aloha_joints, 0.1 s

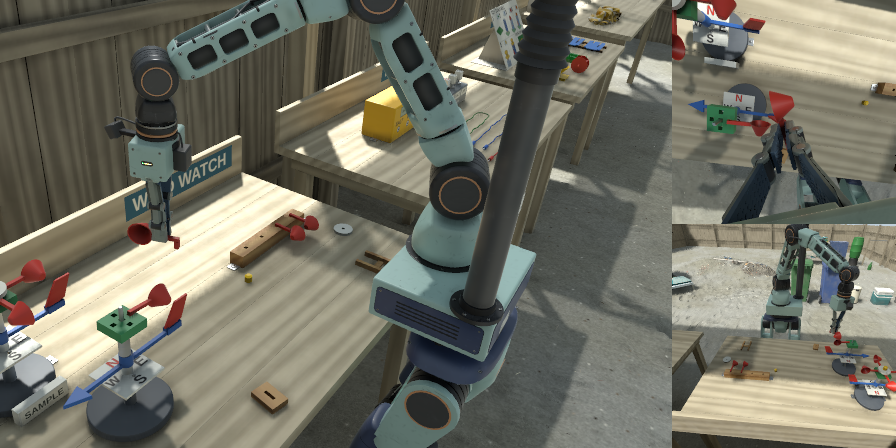R joints -22 28 24 92 -15 63 26, 440 318 313, 4 -2 -100, 40 -92 3, 7. Torso joints 421. Base. Camera -249 1006 919, 39 -76 -52, -86 -50 9
[-0.376, 0.482, 0.412, 1.599, -0.255, 1.095, 0.452, 0.05, 0.421, 0.000, 0.000, 0.000]

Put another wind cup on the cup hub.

[-0.405, 0.575, 0.524, 1.462, -0.337, 1.182, 0.192, 0.00, 0.421, 0.000, 0.000, 0.000]
